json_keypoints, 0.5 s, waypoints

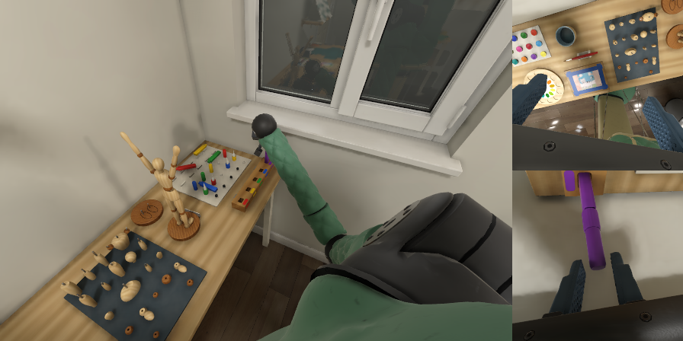R 725 -563 948, 45 -49 -74, 73 68 0, 30. L 563 310 1411, 0 0 -100, 0 -100 0, 110. Base. Head -37 43. Camera 126 -48 1512, 58 -43 -69, -60 -80 0
{"right": {"points": [670.1, -503.8, 1037.6, 706.3, -579.9, 948.5, 743.1, -545.5, 948.3]}, "left": {"points": [563.0, 309.8, 1530.6, 562.7, 244.7, 1410.6, 562.7, 374.7, 1410.6]}, "base": [0.0, 0.0, 0.000], "head": [-0.640, 0.759]}

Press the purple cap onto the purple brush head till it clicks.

{"right": {"points": [671.2, -503.9, 1058.3, 707.3, -580.0, 969.1, 744.1, -545.6, 968.9]}, "left": {"points": [563.0, 310.0, 1530.5, 562.7, 244.8, 1410.7, 562.6, 374.8, 1410.4]}}
